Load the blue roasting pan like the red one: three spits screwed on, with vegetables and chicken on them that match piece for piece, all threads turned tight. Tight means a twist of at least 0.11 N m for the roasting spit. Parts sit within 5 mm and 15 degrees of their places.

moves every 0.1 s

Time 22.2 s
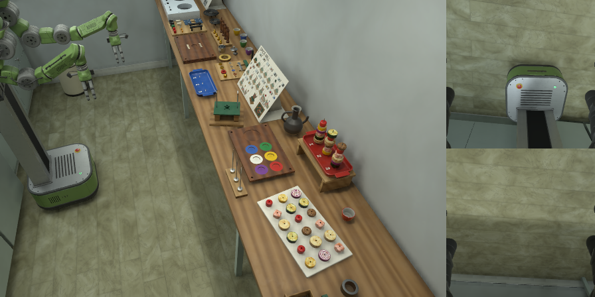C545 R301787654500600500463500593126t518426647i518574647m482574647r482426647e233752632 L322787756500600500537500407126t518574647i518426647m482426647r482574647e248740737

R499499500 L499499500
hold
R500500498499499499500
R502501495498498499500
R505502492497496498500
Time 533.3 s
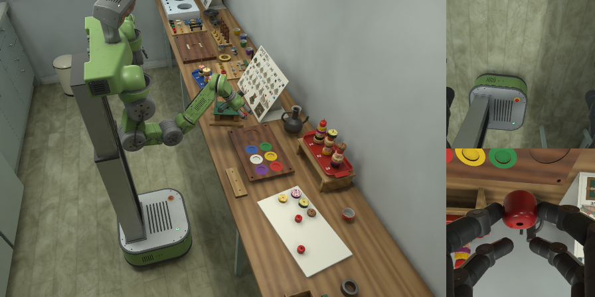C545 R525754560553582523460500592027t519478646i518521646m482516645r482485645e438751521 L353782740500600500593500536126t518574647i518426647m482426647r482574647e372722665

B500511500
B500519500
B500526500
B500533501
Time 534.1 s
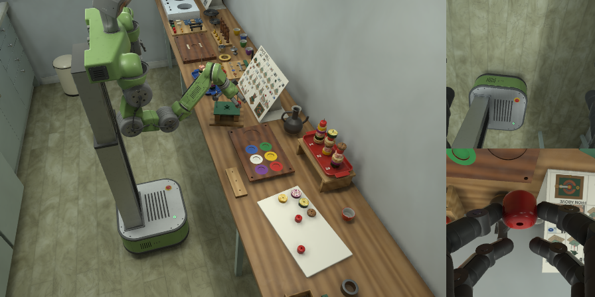C545 R518754586553582523460500592027t519478646i518521646m482516645r482485645e430751547 L346782765500600500593500536126t518574647i518426647m482426647r482574647e364722690

B500555501
B500557501
B499557501
B499556501
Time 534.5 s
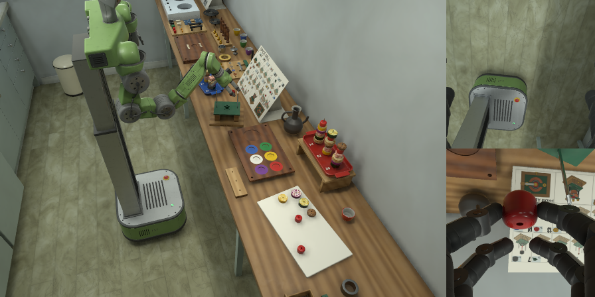C545 R511754610553582523460501591027t519478646i518521646m482516645r482485645e424751571 L338782789500600500593500536126t518574647i518426647m482426647r482574647e357722714

B500555500
B500552500
B500548501
B499543501
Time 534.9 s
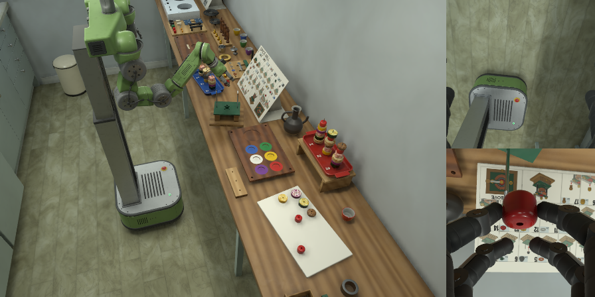C545 R505754632553582523460501591027t519478646i518521646m482516645r482485645e418751592 L332782811500600500593500537126t518574647i518426647m482426647r482574647e351722735

B500538500
B500532500
B500525500
B500517500
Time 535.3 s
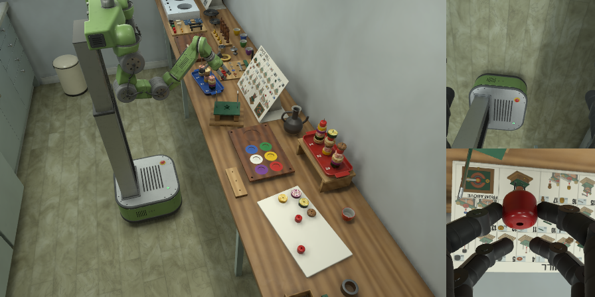C545 R501754646553582523459501591027t519478646i518521646m482516645r482485645e414751606 L328782825500600500593500537126t518574647i518426647m482426647r482574647e347722749

B500509500
hold
hold
hold
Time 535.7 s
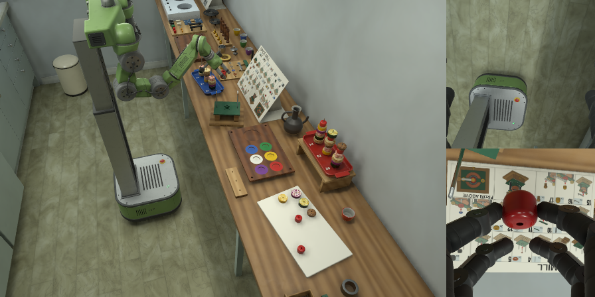C545 R501754648553582523460500591027t519478646i518521646m482516645r482485645e413751608 L327781826500600500593500537126t518574647i518426647m482426647r482574647e346722751

hold
hold
hold
hold
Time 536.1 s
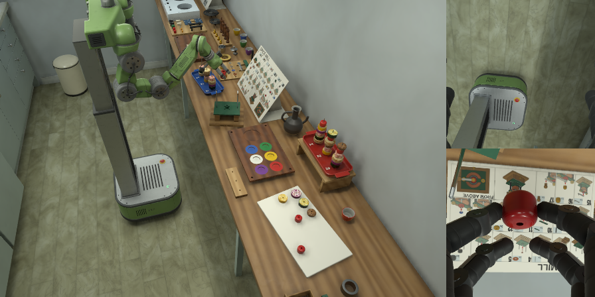C545 R500754648553582523459501591027t519478646i518521646m482516645r482485645e413751608 L327782826500600500593500537126t518574647i518426647m482426647r482574647e346722751

hold
hold
R496502508
R492505521
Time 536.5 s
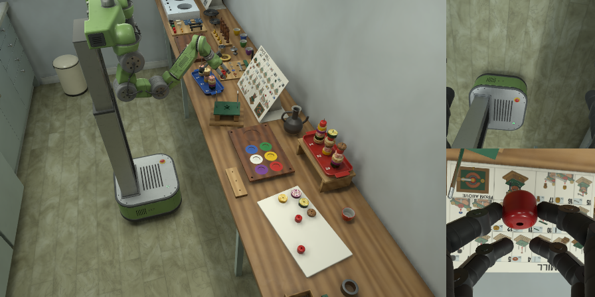C545 R500754648553582523460500591027t519478646i518521646m482516645r482485645e413751609 L327782826500600500593500537126t518574647i518426647m482426647r482574647e346722751

R487508535
R483510545
R481512550
R481512551
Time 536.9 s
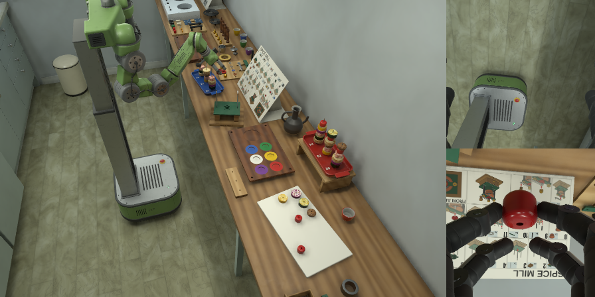C545 R494759668553582522460501592027t519478646i518521646m482516645r482485645e411752615 L327782826500600500593500537126t518574647i518426647m482426647r482574647e346722751

R481513552
R481513551
R482513549
R483512545
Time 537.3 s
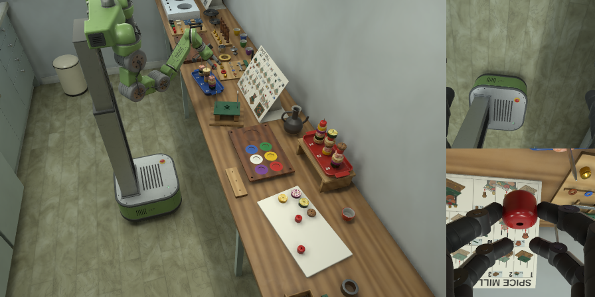C545 R487765691553582522460501592027t519478646i518521646m482516645r482485645e411751625 L327782826500600500593500537126t518574647i518426647m482426647r482574647e346722751

R487509534
R491506522
R495503510
hold
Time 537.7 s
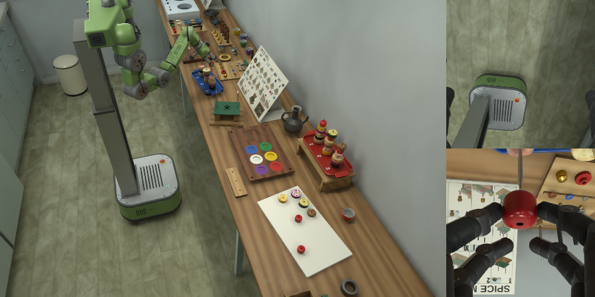C545 R483768703553582522460501592027t519478646i518521646m482516645r482485645e411750631 L327782826500600500593500537126t518574647i518426647m482426647r482574647e346722751

hold
hold
hold
hold
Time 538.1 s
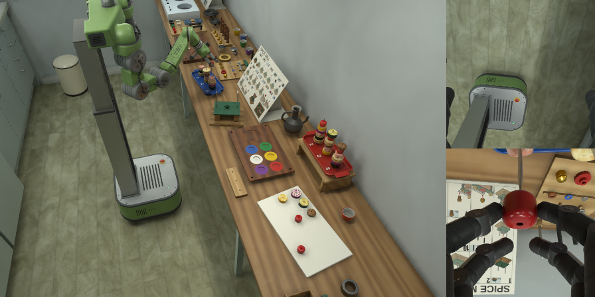C545 R483768702553582523460500591027t519478646i518521646m482516645r482485645e411750630 L327782826500600500593500537126t518574647i518426647m482426647r482574647e346722751

R500504498
R500508498
R499510498
R499511498
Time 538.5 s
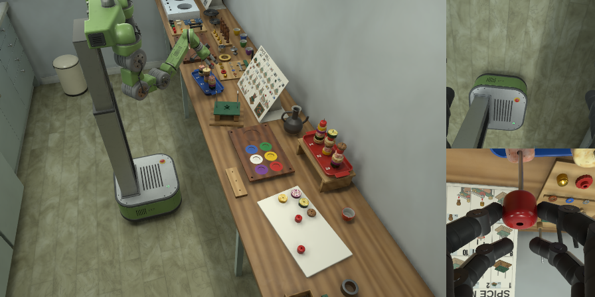C545 R483772702553582523460501591027t519478646i518521646m482516645r482485645e410752630 L327782826500600500593500537126t518574647i518426647m482426647r482574647e346722751

R499514499
R499518499
R499524498
R499529498
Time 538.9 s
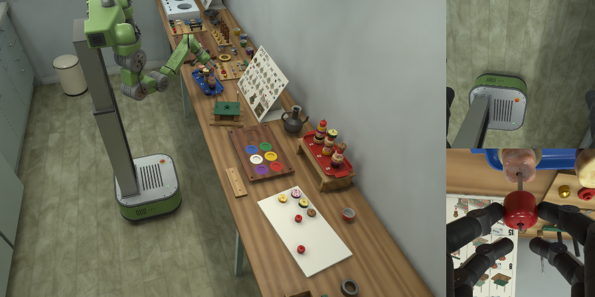C545 R483781702553582523459500591027t519479646i518522646m482516645r482485645e409755628 L327782826500600500593500537126t518574647i518426647m482426647r482574647e346722751

R499525498
R499517498t500503499i500496499
R499507498t500501500i500499500
Rt500499500i500501500r500499500
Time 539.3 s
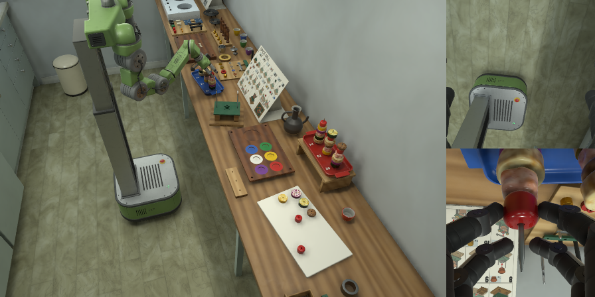C545 R483787702553582523460500591028t519478647i518523647m482516645r482485645e408758627 L327782826500600500593500537126t518574647i518426647m482426647r482574647e346722751

Rt500498500i500501500m500502500r500498500
Rt500498500i500501500m500503500r500497500
R500500499t500497500i500502500m500504500r500497500
Rt500495500i500505500m500507501r500492501
